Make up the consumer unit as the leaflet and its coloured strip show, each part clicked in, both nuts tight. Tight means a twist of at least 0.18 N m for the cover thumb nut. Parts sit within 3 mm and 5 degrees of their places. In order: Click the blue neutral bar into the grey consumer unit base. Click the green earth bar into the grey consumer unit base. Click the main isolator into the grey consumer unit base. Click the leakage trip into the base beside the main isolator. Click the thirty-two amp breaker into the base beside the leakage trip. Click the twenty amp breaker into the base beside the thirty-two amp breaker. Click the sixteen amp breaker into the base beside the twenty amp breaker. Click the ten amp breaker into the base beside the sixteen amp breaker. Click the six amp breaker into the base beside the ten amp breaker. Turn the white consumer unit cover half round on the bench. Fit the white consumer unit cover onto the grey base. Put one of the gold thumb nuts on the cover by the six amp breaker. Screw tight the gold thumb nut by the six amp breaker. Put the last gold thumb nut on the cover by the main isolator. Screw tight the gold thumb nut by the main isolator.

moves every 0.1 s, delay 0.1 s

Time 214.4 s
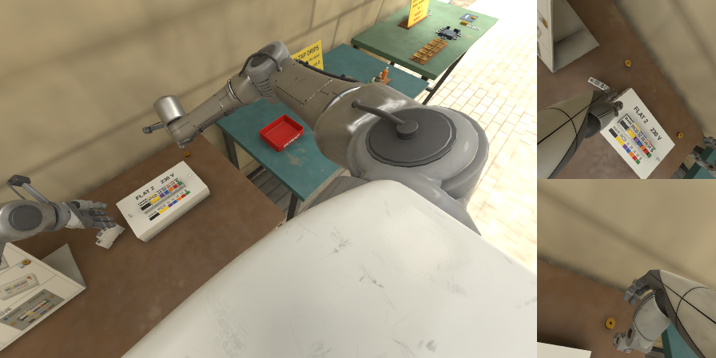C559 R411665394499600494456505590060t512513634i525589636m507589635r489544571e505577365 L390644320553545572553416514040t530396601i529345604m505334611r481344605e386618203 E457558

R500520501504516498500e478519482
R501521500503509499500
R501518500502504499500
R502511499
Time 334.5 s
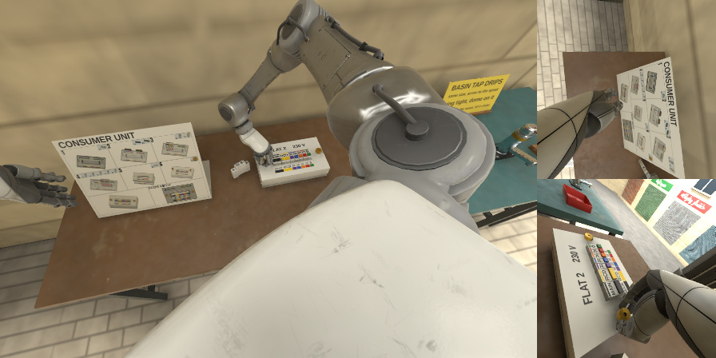C559 R495673377500600500577500437018t516533634i525567635m507567635r489544568e524559374 L390604320553545572553416514040t530396601i529345604m505334611r481344605e374601212 E457558

R500499499500502500500t500513496r500500497
R500499499500508500500t500513496r500501497
R500499499500517500500t500513496r500501497
R501499499500527500500t500513496r500501497
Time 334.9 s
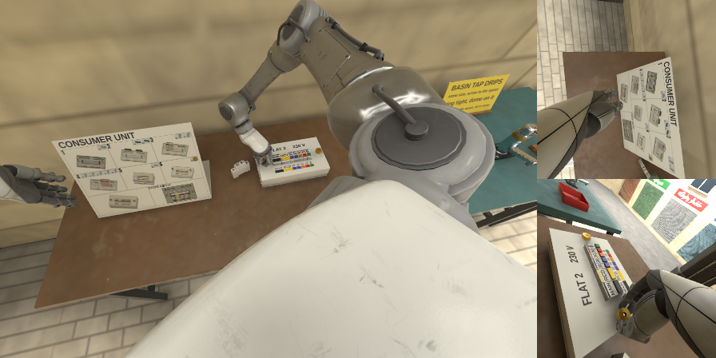C559 R495673377500600500574500433018t516533633i525567635m507567635r489544564e525560374 L390604320553545572553416514040t530396601i529345604m505334611r481344605e374601212 E457558

R501499499500535501500t500513496
R501500499500543501500t500513496r500501498e530505501
R501499499500550501500t500513496
R501499499500553501500t500512497m499494498r500501499
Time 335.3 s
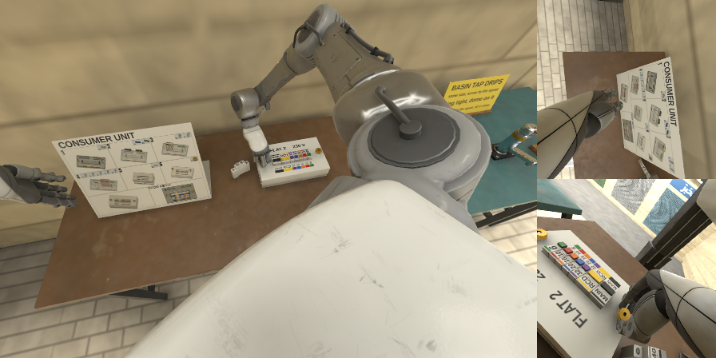C559 R495674377500600500522500402018t516533633i525567635m507567635r489546561e539562375 L390604320553545572553416514040t530396601i529345604m505334611r481344605e374601211 E457558

R501499499500553501500t500514497m499493498
R501499499500553501500t500514497
R500499499500553501500t500514496
R500500499501553501500t500513496m500493497
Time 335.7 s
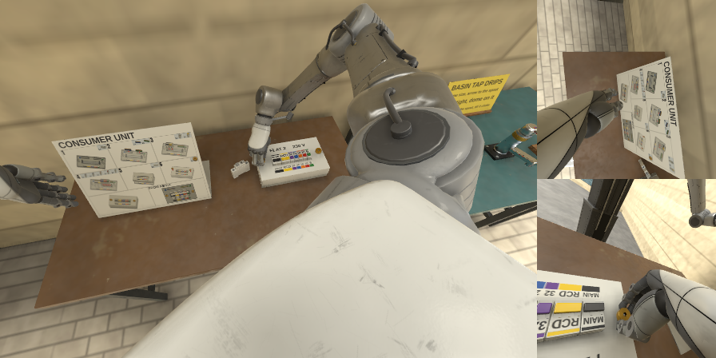C559 R495674377501600499454500411018t516533634i525566635m506567635r489546560e554562373 L390604320553545572553416514040t530396601i529345604m505334611r481344605e373601212 E457558

R500500499501553501500t500514496
R500499499501553501500t500514496
R500500499501554501500t500514496
R500500499501553501500t500514496
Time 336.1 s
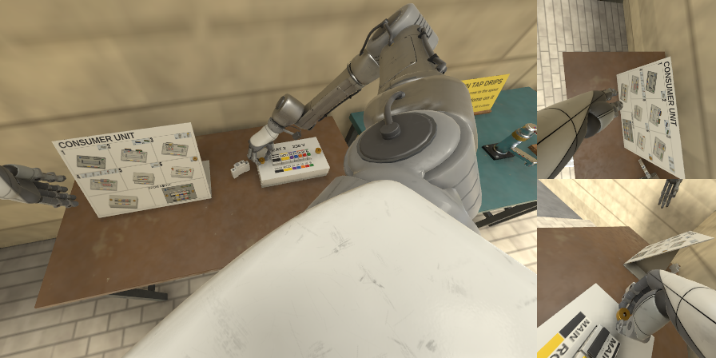C559 R495674378501600499402500481018t516532634i525566635m507567635r489546560e578562367 L390604320553545572553416514040t530396601i529345604m505334611r481344605e373601212 E457558

R501499499501552501500t500514496
R501500499501553500500t500514496
R501500499501553500500t500514496
R500500498502553500500t500514496e497536491
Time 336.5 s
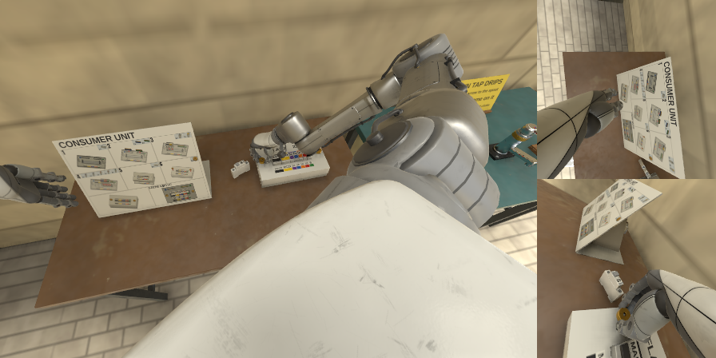C559 R495674378500600498418501558018t516533634i525566635m507567635r489546560e589575358 L390604320553545572553416514040t530396601i529345604m505334611r481344605e373601212 E457558

R500500498502553500500t500514496
R500500499501553500500t500514496
R500500499501552499500t500514496e470542497
R500500498501545498500t500514496
